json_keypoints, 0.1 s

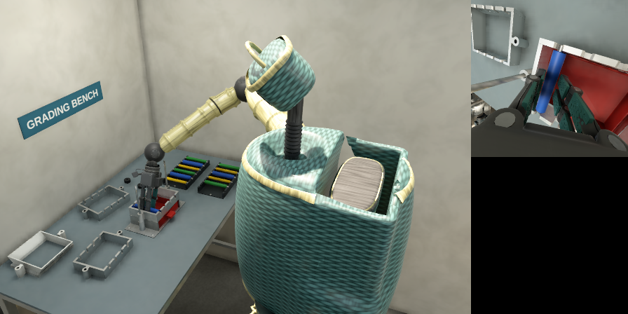R 719 -164 88, -2 42 -91, 5 -90 -42, 26. Base. Camera -201 869 1084, 38 -78 -50, -90 -43 -1
{"arm": {"points": [721.2, -214.4, 197.1, 717.4, -142.9, 98.2, 719.7, -184.4, 78.7]}, "base": [0.0, 0.0, 0.000]}

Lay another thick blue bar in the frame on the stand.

{"arm": {"points": [730.5, -226.1, 221.3, 726.9, -156.2, 121.1, 729.3, -198.1, 102.4]}, "base": [-0.1, 0.0, 0.000]}
